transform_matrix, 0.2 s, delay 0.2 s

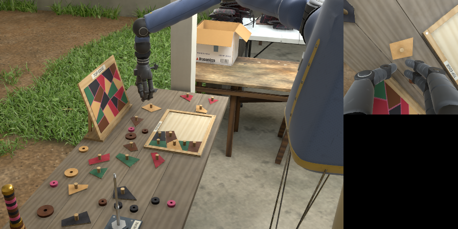R 798 -635 86, 1 0 -100, -65 76 -1, 19, tips 0 -21 177, 15 20 178, -15 19 178. Base. Camera 358 1130 966, 15 -87 -48, -99 -17 0
matrix: -0.759 -0.652 0.007 0.798 -0.652 0.759 -0.003 -0.635 -0.004 -0.007 -1.000 0.086; gripper: 0.019; thumb: 0.000 -0.021 0.177; index: 0.015 0.020 0.178; middle: -0.015 0.019 0.178
base: 0.000 0.000 0.000

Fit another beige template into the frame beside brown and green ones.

matrix: -0.753 -0.659 0.006 0.778 -0.659 0.753 -0.002 -0.651 -0.003 -0.006 -1.000 0.054; gripper: 0.018; middle: -0.015 0.020 0.178
